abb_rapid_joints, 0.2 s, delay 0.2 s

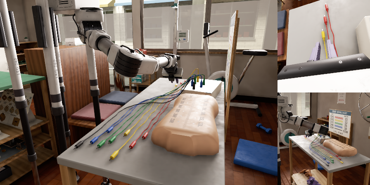R joints 39 73 -105 121 -104 39 -10, 590 329 828, -1 74 -67, 100 1 -1, 22. Torso joints 648. Base. Camera 847 -860 1130, -37 88 -30, 92 38 -3
MoveAbsJ [39.2,73.0,-105.0,120.8,-104.5,39.1,-9.7], vmax, fine, tool0;
g_MoveTo 21.7;
Set_torso [648.1];
Set_base [0.0,0.0,0.0];

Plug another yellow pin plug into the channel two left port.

MoveAbsJ [31.6,69.6,-104.6,116.2,-112.5,39.4,-2.3], vmax, fine, tool0;
g_MoveTo 16.7;
Set_base [-0.2,-0.1,0.0];
